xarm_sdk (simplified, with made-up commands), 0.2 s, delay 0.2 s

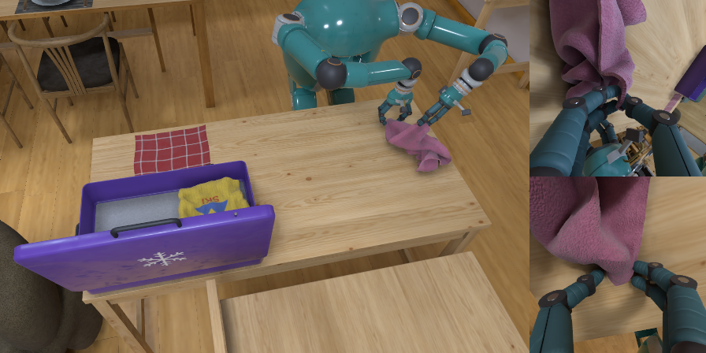R 382 109 17, 0 -1 -100, -23 -97 1, 36, tips 0 -27 146, 12 26 146, -12 26 146. L 502 147 111, 8 -62 -78, 38 -70 60, 0, tips 0 8 146, 12 -4 146, -12 -4 147. Base. Camera 1362 -614 1097, -60 14 -79, 22 98 1
right.set_servo_cartesian([381.7, 109.2, 16.9, 179.4, -0.1, -13.1])
right.set_gripper_position(246)
right.move_thumb(0.0, -27.4, 145.6)
right.move_index(11.5, 26.5, 146.2)
right.move_middle(-11.5, 25.8, 146.3)
left.set_servo_cartesian([501.9, 146.6, 111.3, 142.4, 10.3, 20.8])
left.set_gripper_position(0)
left.move_thumb(0.0, 7.7, 145.7)
left.move_index(11.5, -4.3, 146.4)
left.move_middle(-11.5, -3.6, 147.2)
base.move(0.0, 0.0, 0.0)

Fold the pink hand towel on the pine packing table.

right.set_servo_cartesian([381.7, 108.5, 14.6, 179.4, -0.1, -13.1])
right.set_gripper_position(197)
right.move_thumb(0.0, -23.5, 145.3)
right.move_index(11.5, 21.7, 146.6)
right.move_middle(-11.5, 21.8, 146.3)
left.set_servo_cartesian([502.1, 146.6, 111.3, 142.4, 10.4, 20.8])
left.set_gripper_position(1)
left.move_thumb(0.0, -24.2, 124.2)
left.move_index(11.5, 19.8, 132.1)
left.move_middle(-11.5, 22.3, 131.7)
base.move(-0.2, -0.1, 0.0)
